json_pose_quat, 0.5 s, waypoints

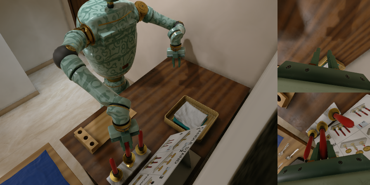R 620 -442 223, 19 -10 -98, 49 87 1, 20. L 437 206 179, 19 1 -98, 87 46 18, 24. Base. Camera 897 -651 897, -48 50 -72, 74 67 -2
{"right": {"position": [0.620, -0.442, 0.223], "rotation": [0.107, 0.252, 0.962, -0.023], "gripper": 0.020}, "left": {"position": [0.437, 0.206, 0.179], "rotation": [0.082, 0.517, 0.850, 0.054], "gripper": 0.024}, "base": [0.000, 0.000, 0.000]}

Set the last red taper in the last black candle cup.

{"right": {"position": [0.620, -0.443, 0.206], "rotation": [0.105, 0.252, 0.962, -0.023], "gripper": 0.013}, "left": {"position": [0.438, 0.205, 0.179]}}
